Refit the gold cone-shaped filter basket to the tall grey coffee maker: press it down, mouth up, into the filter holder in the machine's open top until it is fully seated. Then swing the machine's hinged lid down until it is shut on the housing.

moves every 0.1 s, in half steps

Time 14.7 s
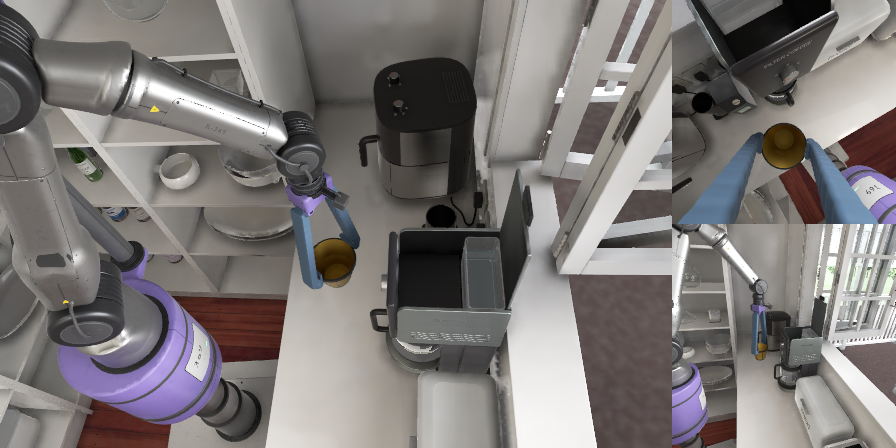C557 R463757389500600500433500425106e385582365

R512390492
R513390494
R513392494
R513392494
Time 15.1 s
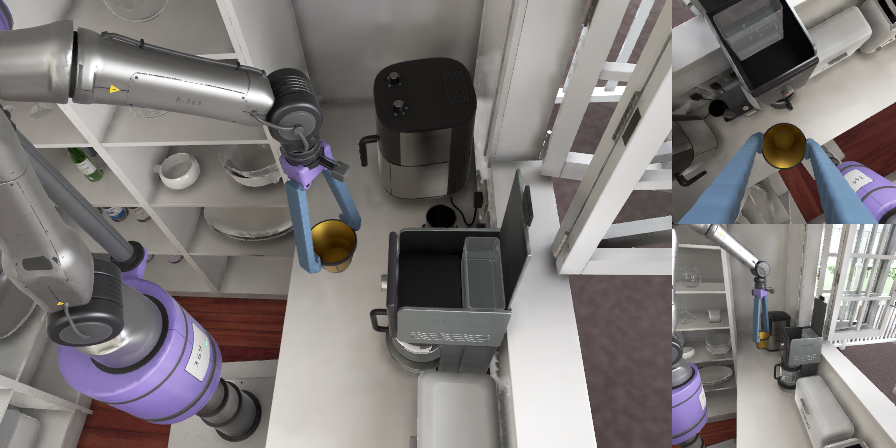C557 R465734388500600500433500425106e374579361

R511392495
R513392494
R518394491
R527396487
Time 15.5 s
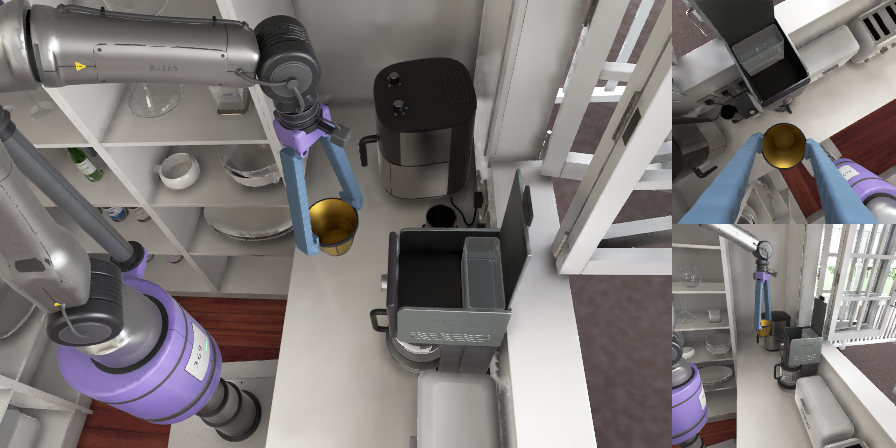C557 R468713386500600500433500425106e368577359

R543408479
R561422469
R582444461
R592466454
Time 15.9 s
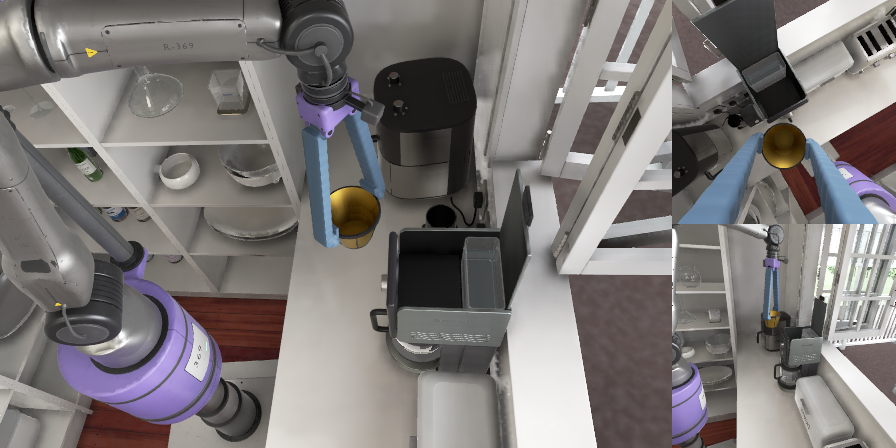C557 R480696380499600501434500425106e375579358

R598484453
R599496450
R596500449
R595504452
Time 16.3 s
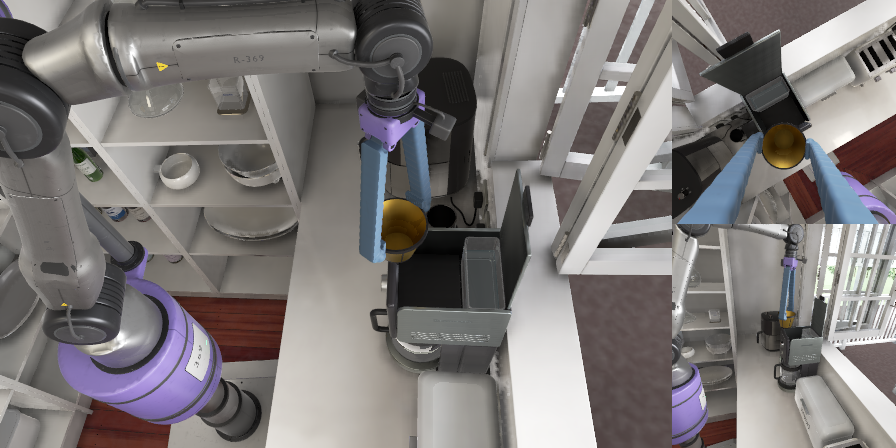C557 R503694369498600501433500425106e395585357

R584516457
R568532465
R541550478
R520562490
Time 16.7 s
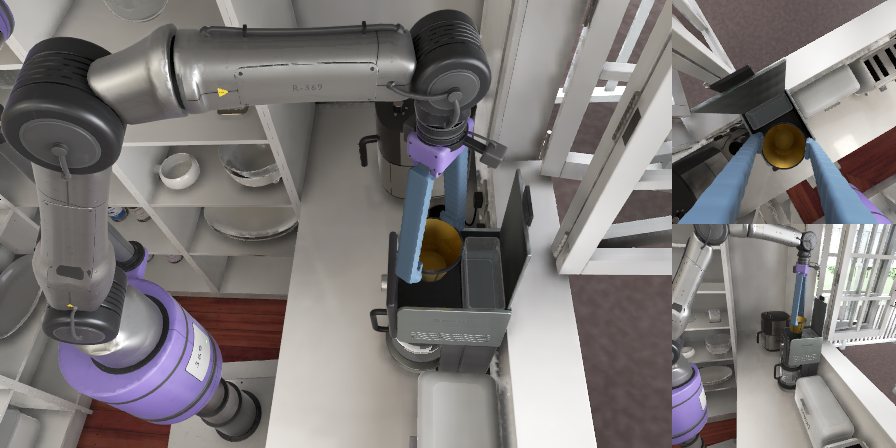C557 R517703362499600501434499425106e409592355

R505554497
R499538498
R496518501
hold
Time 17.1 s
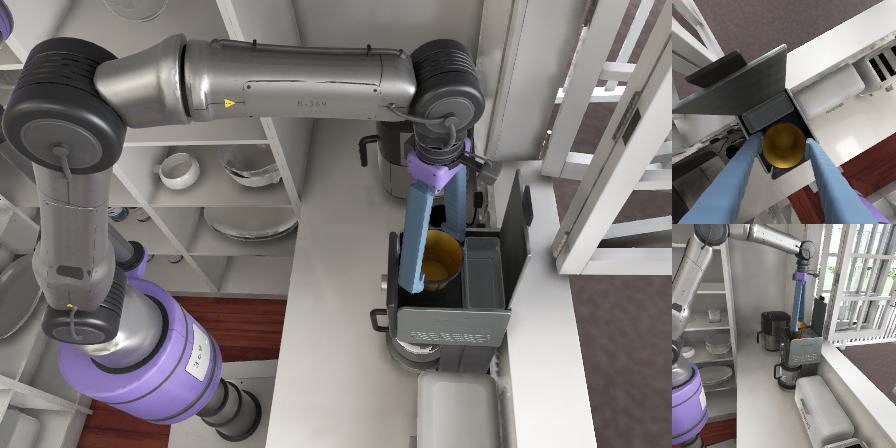C557 R517711362500600500433500425106e410593355

hold
hold
hold
hold
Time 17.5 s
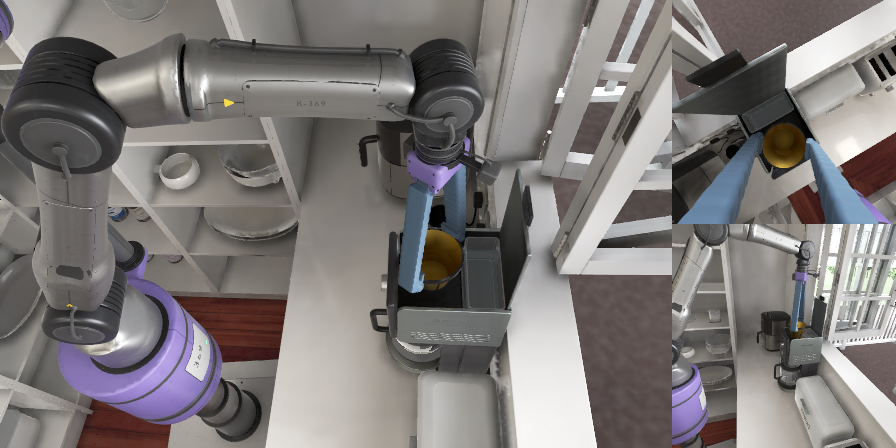C557 R517711362500600500433500425106e410592356

R497496499
hold
hold
R496510501
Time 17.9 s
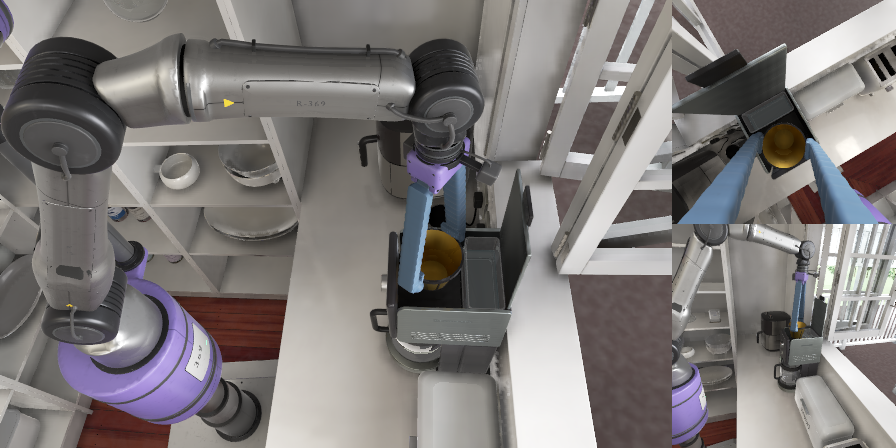C557 R517711362500600500433500425106e410592355

R496526501
R497538502
R497544502
R498542501
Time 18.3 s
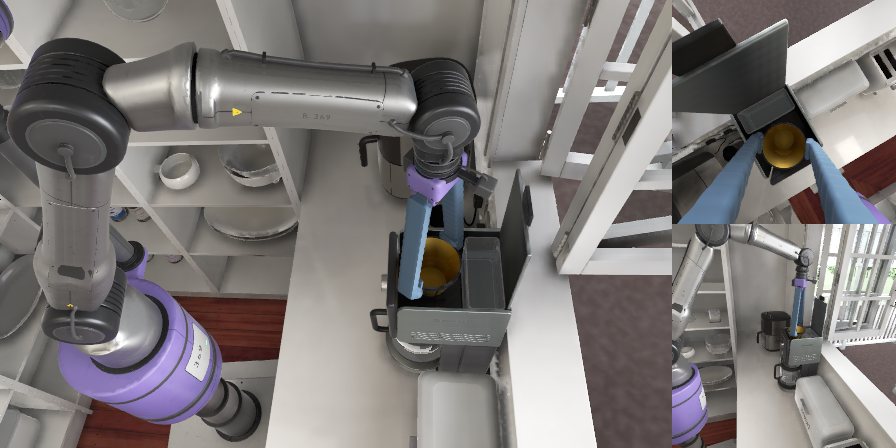C557 R516720363499600500433500425106e411593356

R498536501
R497526499
R496520501
R497514499
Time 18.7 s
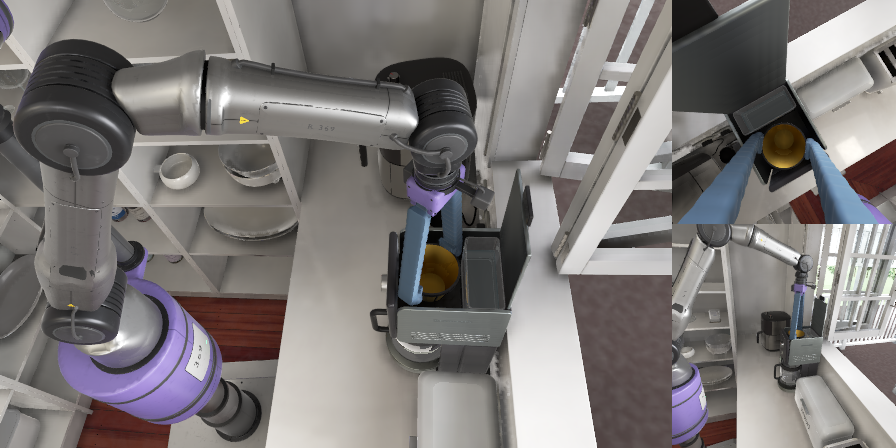C557 R516727363500600500433500425106e412594356

R497512499
R498506501
R498502501
hold
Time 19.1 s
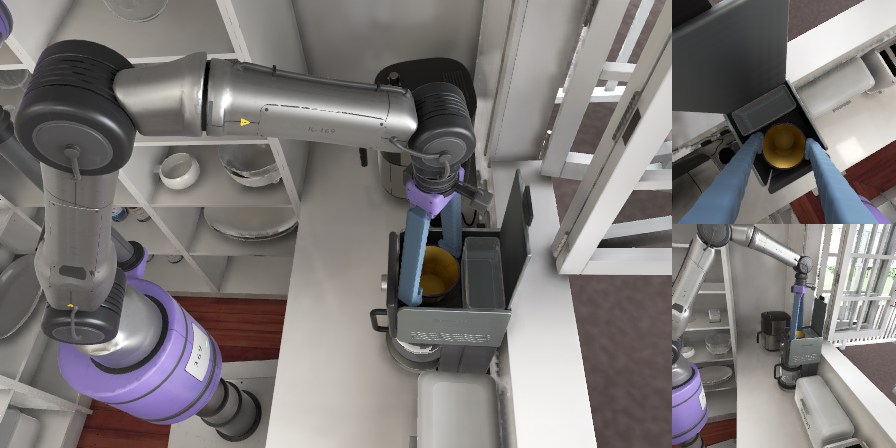C557 R517728363500600500433500425106e412594356

hold
R498498501
hold
hold
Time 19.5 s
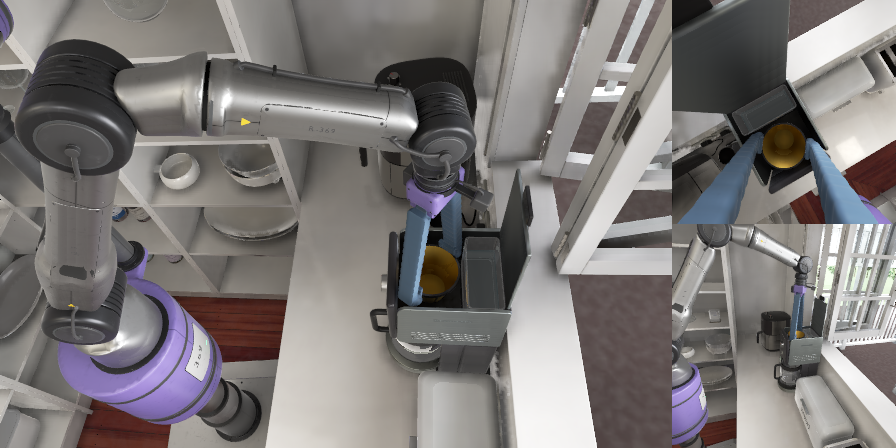C557 R517728363500600500433500425106e412594356

hold
R497496499
hold
hold
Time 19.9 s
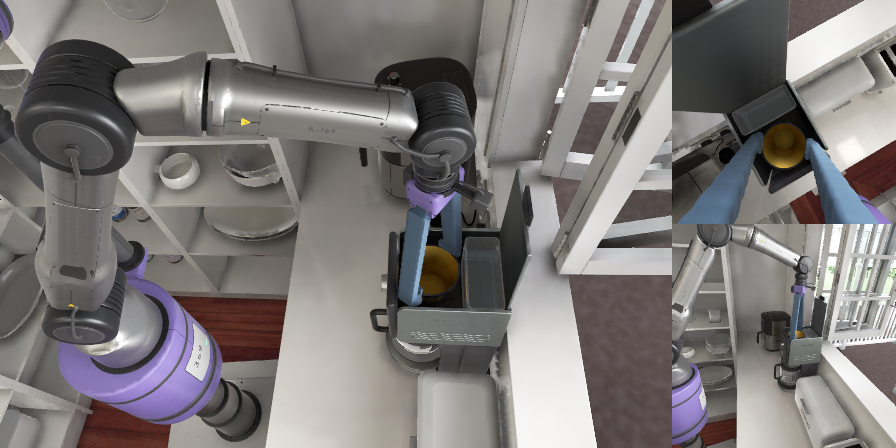C557 R517728363500600500433500425106e412594356

hold
R498496501500500500510
R498496501500500500506
hold
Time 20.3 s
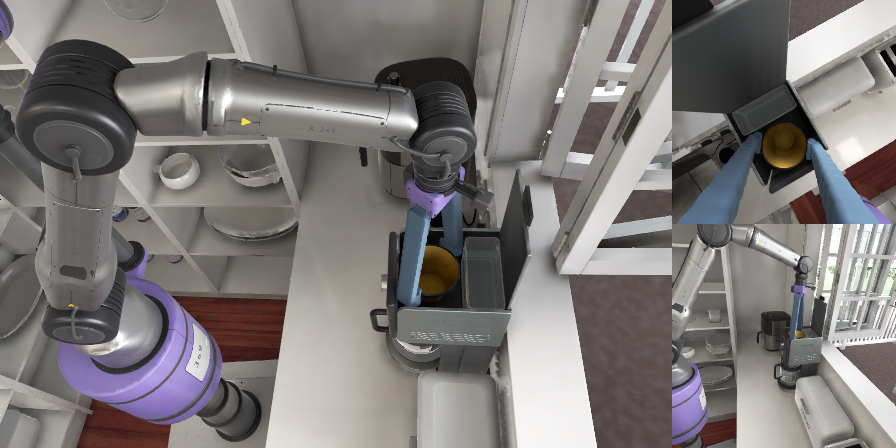C557 R517728363500600500433500425112e412594356

hold
R497496499
R499486498
R499470498
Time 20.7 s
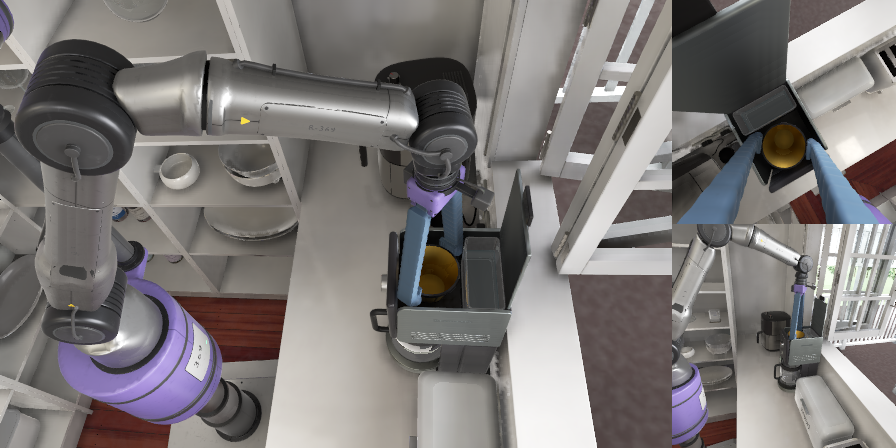C557 R517726363500600500433500425112e412594356

R497448499
R497428499499500498493
R504410499498496497500
R513400498497488492476
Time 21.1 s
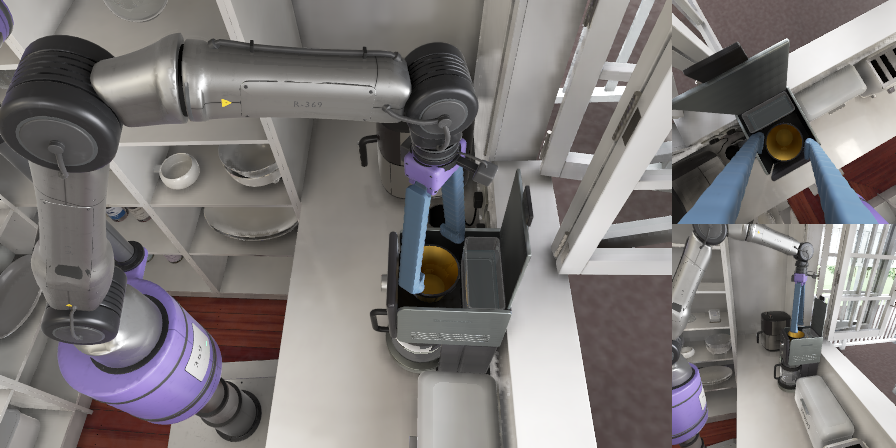C557 R517713363501600500434500425106e409592356

R524400496494480487500
R531402496492474484481
R532404498491472482500
R536406496491470482481
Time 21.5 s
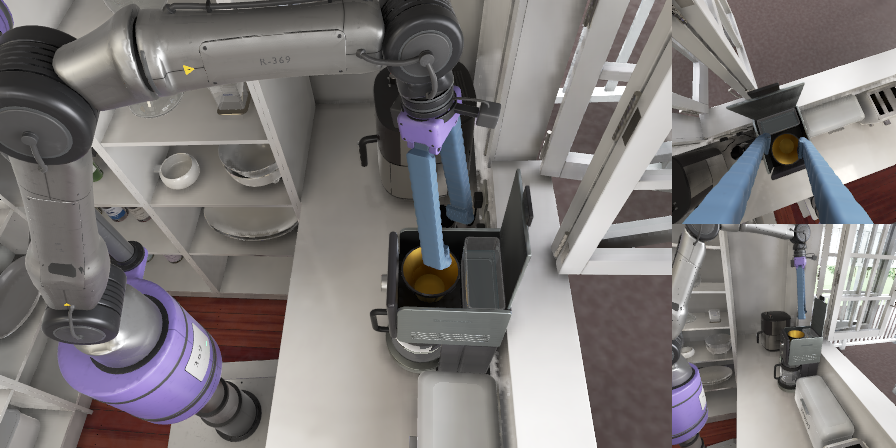C557 R525690362514599495451503413066e403589357

R537406495491470479500
R536406496491472479481
R533406495491472479500
R537406495491470479482
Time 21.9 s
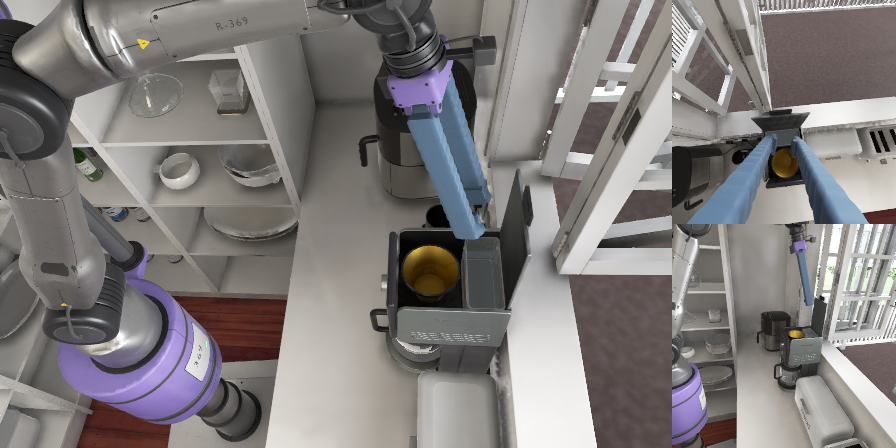C557 R531673361528596494469503405036e396586357

R544410495492472481500
R553414494492474481493
R570436494493480486500
R584460490496488491500
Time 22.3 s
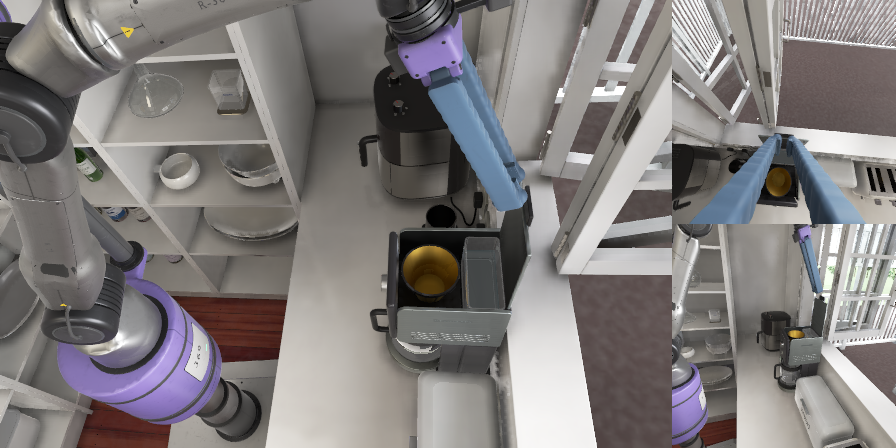C557 R545654360540591496489500401014e397586356

R592490490498494494500
R585516492
R559538495
R537550498
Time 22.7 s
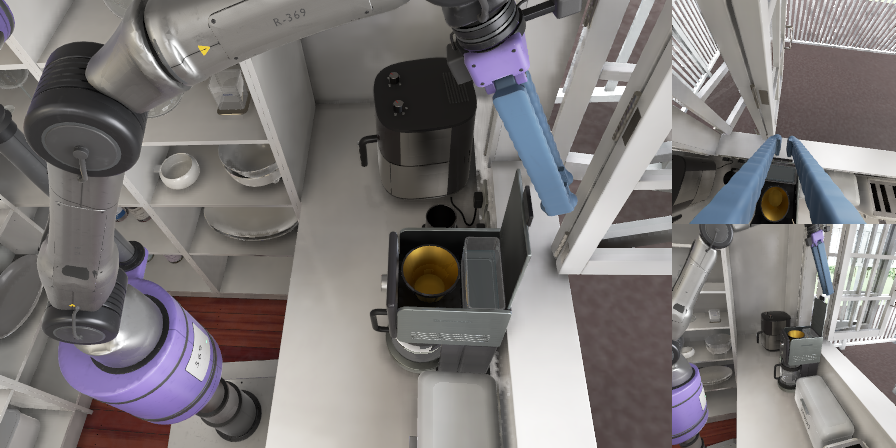C557 R561660358541591496491500400014e414595356

R515544497
R504530499
R500512500
R497502499
